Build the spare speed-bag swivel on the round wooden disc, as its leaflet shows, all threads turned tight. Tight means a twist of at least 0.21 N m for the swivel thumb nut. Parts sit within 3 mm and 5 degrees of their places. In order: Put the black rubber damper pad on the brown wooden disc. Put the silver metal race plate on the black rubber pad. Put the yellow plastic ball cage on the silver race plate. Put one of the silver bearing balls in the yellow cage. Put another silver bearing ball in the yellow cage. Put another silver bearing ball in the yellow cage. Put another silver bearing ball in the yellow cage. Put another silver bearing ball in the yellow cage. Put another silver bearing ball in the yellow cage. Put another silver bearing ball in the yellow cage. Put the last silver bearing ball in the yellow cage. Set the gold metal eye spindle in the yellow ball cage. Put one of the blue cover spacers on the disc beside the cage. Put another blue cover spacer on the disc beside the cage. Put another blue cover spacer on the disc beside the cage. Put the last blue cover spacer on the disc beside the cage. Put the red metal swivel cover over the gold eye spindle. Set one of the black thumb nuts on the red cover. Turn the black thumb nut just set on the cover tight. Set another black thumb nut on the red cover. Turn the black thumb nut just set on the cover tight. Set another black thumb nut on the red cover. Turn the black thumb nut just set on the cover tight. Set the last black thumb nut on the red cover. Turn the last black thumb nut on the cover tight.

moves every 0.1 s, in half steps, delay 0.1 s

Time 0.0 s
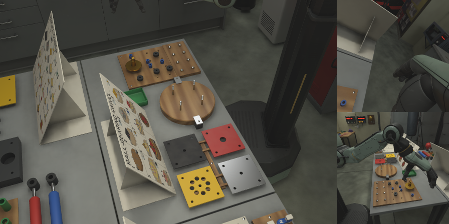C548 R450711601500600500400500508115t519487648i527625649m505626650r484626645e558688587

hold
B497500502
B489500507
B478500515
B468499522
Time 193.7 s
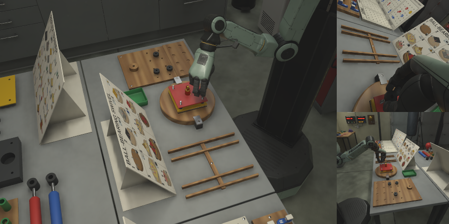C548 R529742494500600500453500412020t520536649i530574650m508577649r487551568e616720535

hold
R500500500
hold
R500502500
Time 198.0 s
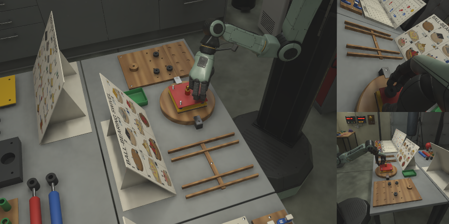C548 R525747499500600499454499411035t520531649i532587651m508583650r487549580e613720535

R512498449i499496499m501500500
R553498446i499499500m500502500
R568498473i500501500
R568500503t510509500m500501500
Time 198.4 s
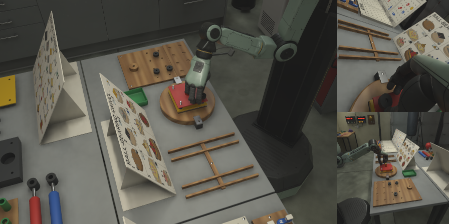C548 R529747490501600500453501412040t513522649i530581650m508581649r487549580e620720535

R531500536t505507500
R489502556t501502500
R449502549t499500500
R422504534m498491498
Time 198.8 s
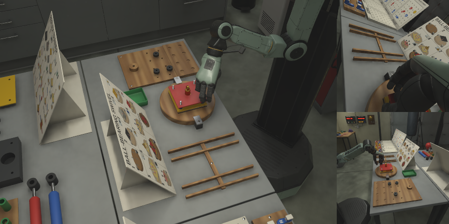C548 R534747497500600499454499411037t521532649i531581650m511594652r487549580e621720536

R432504503t499499500m498485497
R462502472i498491499m499495499
R512498449m500499500
R552498445i500499500m500502501
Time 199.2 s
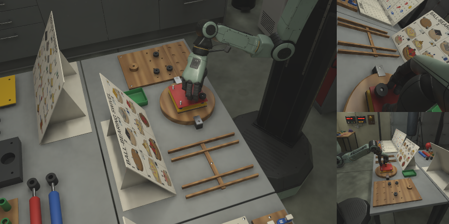C548 R522748495501600499453500412031t520531649i531581650m508580649r487549580e613720534

R568500473i500501500
R568500503t510509500
R531500536t505507499
R489502556t501502500
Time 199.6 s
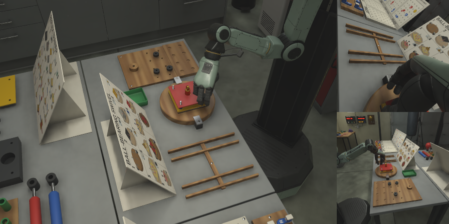C548 R536747492500600500453500412032t520530649i531582650m508582650r487549580e625720536

R449502549
R422504534t499499500m498490498
R432504503m498485496
R462502472i498491499m500495499
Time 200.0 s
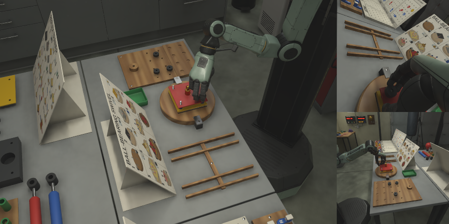C548 R525748499500600499454499411035t520531649i532587651m508583650r487549580e614720535

R512498449m501500500
R553498446i500499500m501502501
R568498473m500502500
R568500503t510509500i500501500
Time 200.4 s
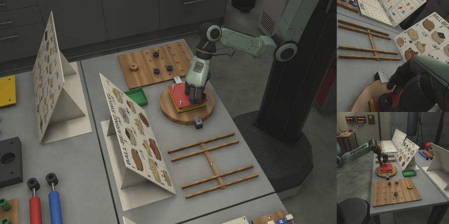C548 R529748490501600500453501412040t513522649i531581650m509581650r487549580e620720535

R531502536
R489502556t501502500
R449500549t499500500
R422504534t499499500m498490498
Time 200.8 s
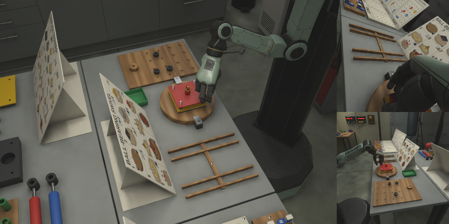C548 R534747497500600499454499411037t520531649i531582650m510594652r487549580e621720536

R432504503m498485497
R462502472i498491499m500495499
R512498449m500500501
R552498445i500499500m500502501
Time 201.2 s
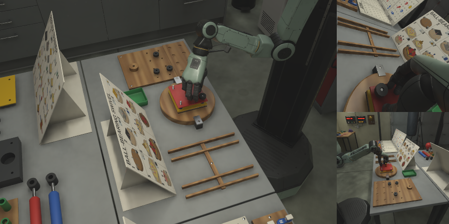C548 R523748495501600499453500412031t520531649i531581650m508580649r487549580e613720534

R568498473
R569500499t510509500i500501500
R541500505t505507500
R512502502t501502500
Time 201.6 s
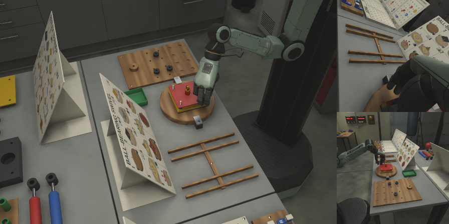C548 R536748491500600500453500412032t520530649i531581650m508582650r487549580e625720536

R497502501t499500500
hold
hold
hold
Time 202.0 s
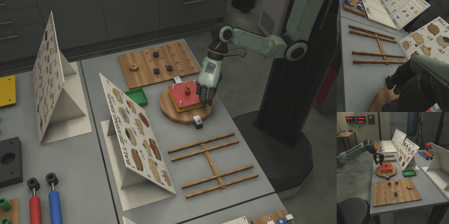C548 R536748491500600500453500412032t520531649i531582650m508582650r487549580e625720536

R490500531
R476500557
R449500549
R427502534m498489497
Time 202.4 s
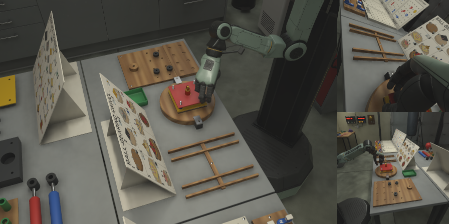C548 R533747497500600499454499411038t520531649i531582650m510595653r487549580e620720536

R435504502m499485496
R462502470i497490499m500496499
R512498447i499496499m501500500
R554498444i500499500m500502501
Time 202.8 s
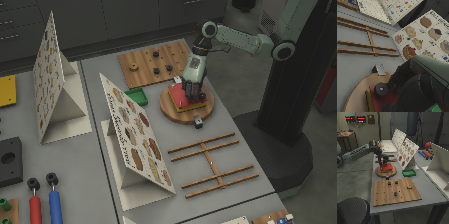C548 R522748495501600499453500412031t519531649i530581650m508580649r487549580e613720534

R571500472
R568500503t510509499
R531500536t505507499
R489502556t501502500
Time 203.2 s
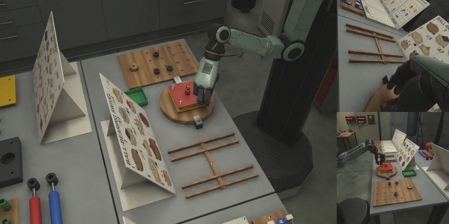C548 R536748492500600500453500412032t520530649i531581650m508581650r487549580e625720536

R449502549t499500501
R422504534m498490498
R432504503t499499500i499497499m499486496
R462502472i498491498m500496498
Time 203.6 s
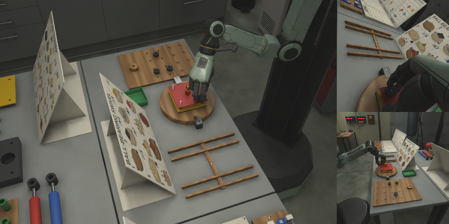C548 R525748499500600499454499411034t519531649i532587651m508582650r487549580e614720535

R512500449m501500500
R552500445i499500500m500502501
R568500473i500501501
R568500503t510509499
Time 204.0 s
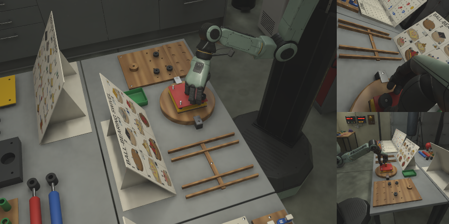C548 R529748490501600500453501412040t512522649i530581650m508581650r487549580e620720535

R532500534t506508499
R489502556t501502500
R449502549
R424504535m498490498
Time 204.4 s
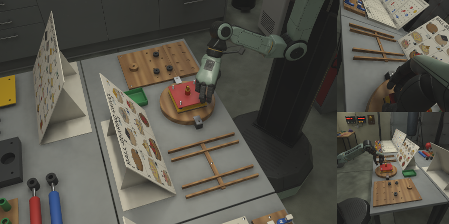C548 R533748497500600499454499411037t520531649i531582650m510594652r487549580e621720536

R434504504i499497499m499486497
R462502472i497490498m500495499
R510500448i499495499m501500500
R552500445i500499500m500502501
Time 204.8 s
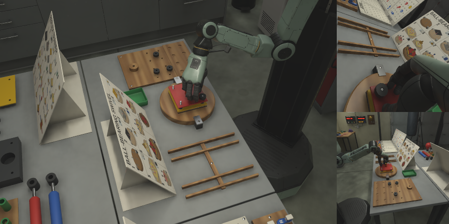C548 R523748495501600499453500412031t519530649i530581650m508580649r487549580e613720535

R568500473i500501500m500502500
R568500503t510508499i500502500
R532500534t505507499
R490502554t501501500
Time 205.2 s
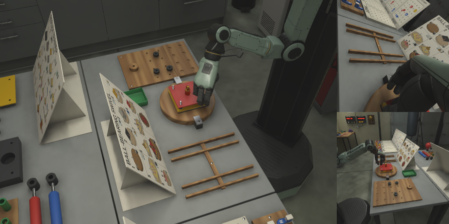C548 R536748492500600500453500412032t520531648i530581650m508582650r487549580e625720536

R447502548
R420504535m498491498
R431504505m497485497
R456500474i497490499
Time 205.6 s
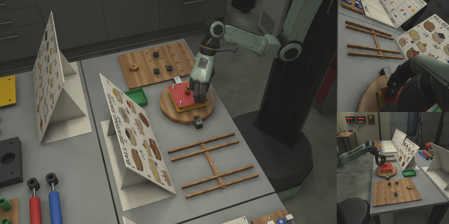C548 R525748499500600499454499411035t520531649i532587650m508583650r487549580e614720535

R509498450t500503499i499499500m500499500
R553500446t499501500i500499500m500502501
R569500471
R568500501t510507500i501500500
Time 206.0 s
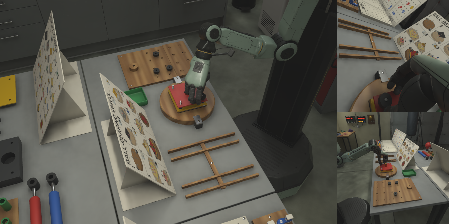C548 R529748491500600500453501412040t509522649i530582650m508581650r487549580e620720535

R532500534t508507499
R489500556t502502500
R448502551
R422504536t499499500m498491498
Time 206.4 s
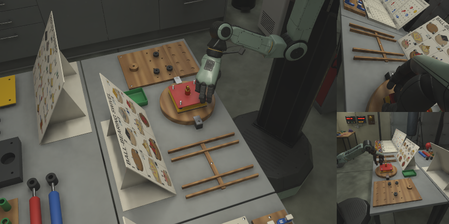C548 R534748496500600499454499411037t521531649i531582650m511593652r487549580e621720536

R430504503503500499500t499499500m497485497
R450502474502498501500i496491499m499492498
R506500451502496501500i498495499m500499499
R550500449501494503500t499501500i499499500m501502500
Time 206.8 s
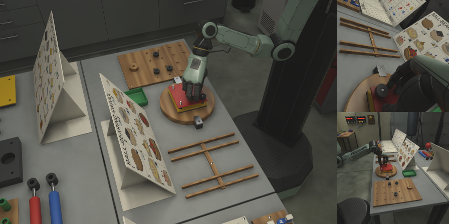C548 R522748495501600500456500410031t520530649i531582650m507579649r487549580e612719534

R543500484499492502500m501503501
R519502522498492499500t509506500
R505500521t512509500
R500500506t504503500
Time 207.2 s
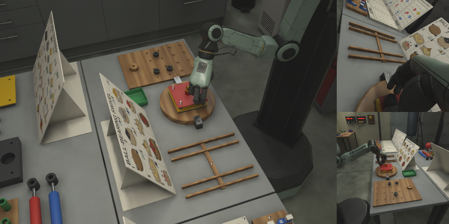C548 R529748494500600500461500408032t518530649i530581650m508582650r487549580e616720535

Rt501500500
R499500502
Rt499501500i500498500m500498500
Rt499505500i500495500m500495500
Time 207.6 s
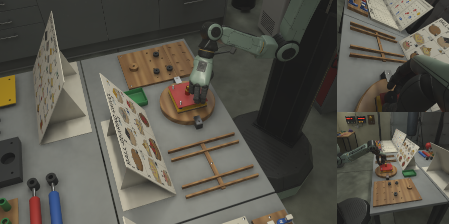C548 R529748494500600500461500408031t520531649i530581650m508582650r487549580e616720535

Rt500505500i500495500m500495500
Rt500505500i500495500m500495500
Rt500499500m500495500
Ri500500499m500494500
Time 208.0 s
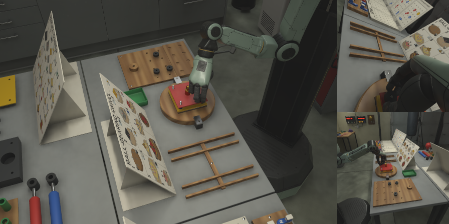C548 R529748494500600500461500408024t519533649i531576650m508575651r487549580e616720535

Rt501511497i499495498m500496498r500500499
Rt502522494i499490497m499493496r500500496
R500500500500504500500t502524493i499490497m499492495
R500500500500526500500t502520494i499491498r500500496
R500500500500550500500t502521493i498490497r500500497
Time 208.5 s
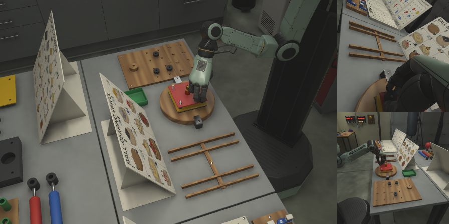C548 R529748494500600500453500412019t518536648i531575649m508574649r487549576e618720535

R500500500500562500500t504524493i498489497m500491497r500500497
R498500499499564502500t506525492i498488496m500489496r500500497
R498500499501564503500t510527491i497488496m499488495r500501497
R500500500502562501500t512527491m499487495r500501497
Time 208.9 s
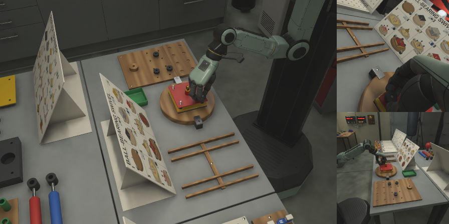C548 R529748494500600500417500444018t512537648i531573649m508575650r487549572e629720537

R500500500500560500500t514527491m499487494r500501497
R501500498499560502500t516526491i497488496m500489495r500501497
R501498496500562500500
R501498496500562500500t518526491i497487496m500490496r500501498
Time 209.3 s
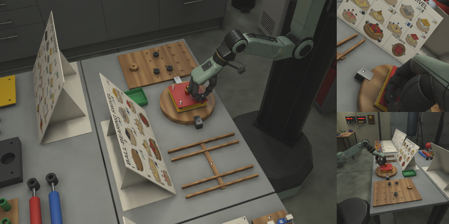C548 R529748494500600499401500486016t509539647i531574650m508573649r487551568e631720539

R499498497502542501500
Rt523526491
hold
Rt523527491i497485495
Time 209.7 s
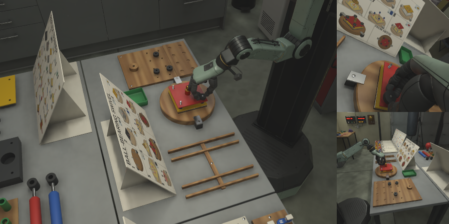C548 R529748495499600500400499505015t511539647i531575650m508571648r487551567e630720539

R501500498500500500500
hold
R500500494t520527490i497483494m499494497
hold
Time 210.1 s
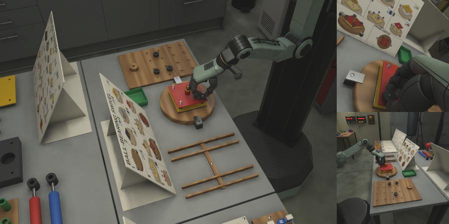C548 R529748496499600500400499504015t514539648i531576650m508569648r487551567e631720539

Rt516526491i497483494m499496498
Rt509512497i499492498m500499500
Rt500499500i500499500m501501501
Ri500501500m501501500
Rt501499500m501502500
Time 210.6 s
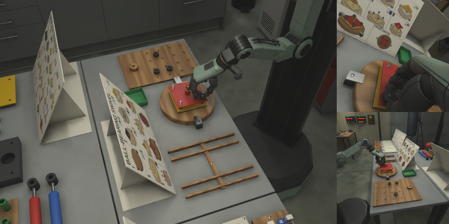C548 R529748496499600500400499505017t512537648i531577651m508569648r487551567e630720539

Rt502500500i500501500m500502500
Rt502499500i500502500m500502500
Rt503496500i500505500m500506500r500499501
Rt505492501i500507500m500512501r500498506
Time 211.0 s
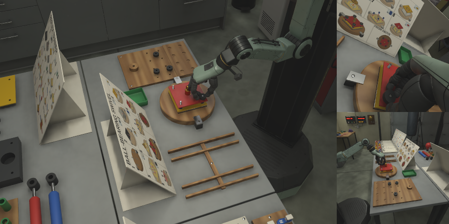C548 R529748495499600500400499505023t514534648i531579651m508573648r487551567e630720539

R500502500t506490500i500507499m500516501
Rt504494500m500509501r500499507
Rt502498500m500504501r500499507
Rr500499506
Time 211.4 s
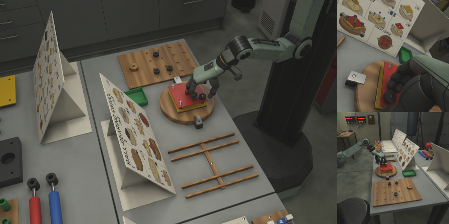C548 R529748495499600500400499504041t519526648i531586650m508586649r487549575e630720539

R498486499
R500464496499502497500i500499501r500500502
R489450506499498497500i500499500
R471448530500488500500
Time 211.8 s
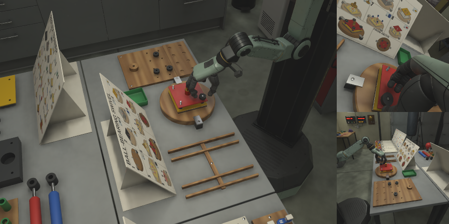C548 R528742495500600499400500504041t519526648i531586650m508586650r487548580e627720537

R457462550500482500500m500499500
R447486563500478500500
R441502569500476500500
R437506572502474501500
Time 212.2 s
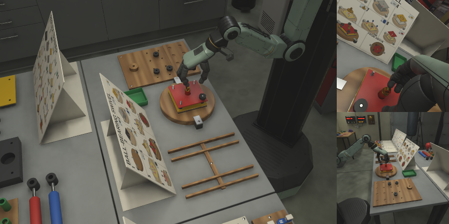C548 R517737508500600499401500487040t519526648i531585650m508585650r487548580e620720535

R437506574502474501500
R435506578500474500500
R433508579500474500500
R433508579501474503500
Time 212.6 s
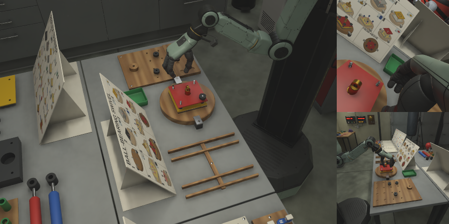C548 R502739526501600499406500467040t519526648i531585650m508585650r487548580e606718537

R433508579501472503500
R433512579502472501500
R436522576502474501500
R444542566499478502500
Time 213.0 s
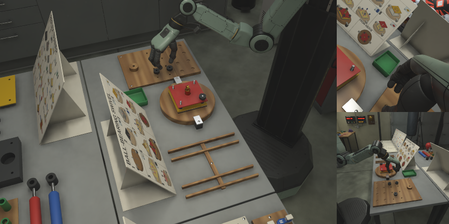C548 R487742543501600500415500447040t519526648i531585650m508585650r487548580e589713545

R456556552499482502500
R476554529502490501500
R492542510
R500522500
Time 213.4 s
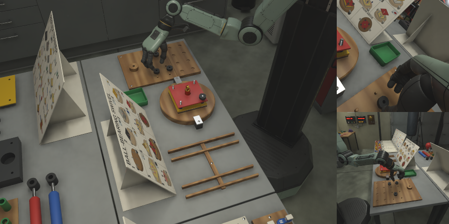C548 R481754551501600499420500439040t519526648i531585650m508585650r487548580e583710549

hold
hold
R500500500
R500504500
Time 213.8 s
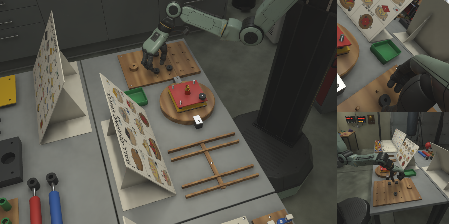C548 R481754551500600500420500440040t519526648i531585650m508585650r487548580e583710549

R500518500
R501528498
R500532500
R500528500
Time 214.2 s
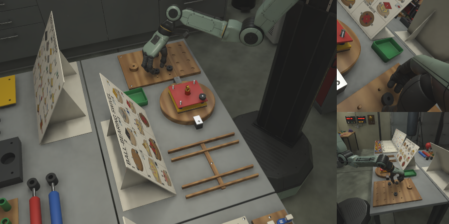C548 R481760551500600500420500440040t519526648i531585650m508585650r487548580e584710549

R500516500
hold
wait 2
Rt500504500i500497500m500496500
Ri500496500m500495500
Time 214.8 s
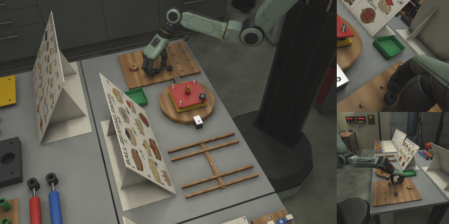C548 R481762551500600500420500440040t519526648i531585650m508585650r487548580e584710549

Rt500504500
Rt500504500i500496500m500495500
Ri500496500m500495500
Rt500503500i500496500m500495500
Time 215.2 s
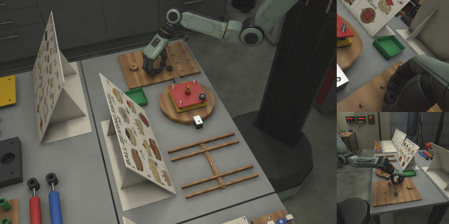C548 R481762551500600500420500440029t519532648i531580650m508579650r487548580e584710549

Rt500504500i500496500m500495500
Ri500496500m501500500
Rt500499500i500496500m500501500
Ri500496500
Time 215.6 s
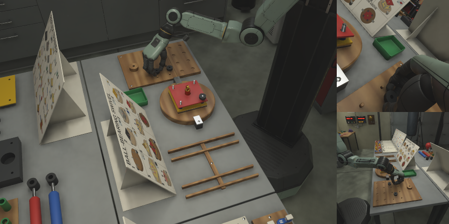C548 R481762551500600500420500440023t520534649i531575650m508577650r487548580e584710549

Rt500504499i499500500m500497499
Rt501510498i499499499m500495498r500500498
Rm500496499r500500496
Rt501507499
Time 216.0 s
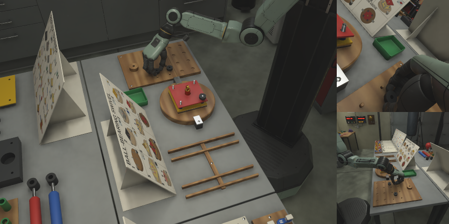C548 R481762551500600500420500440022t520534648i531575650m508576650r487548579e584710549

R500490500t500508498i500497499m500495498r500500496
R500474500i500496499r500500497
R501450498t500509498r500500497
R501430496i499496499r500501497
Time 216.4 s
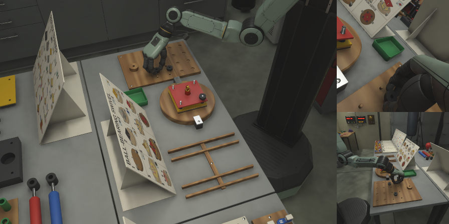C548 R481758551500600500420500440021t520535648i531575649m509576650r487548574e584710549

R507420483500496500500t500510498m499494498r500501497
R516418465500492500500t501511497i499496499r500501497
R524434445498490499500t501512497i499495499m499493498r500501497
R532458429499486497500
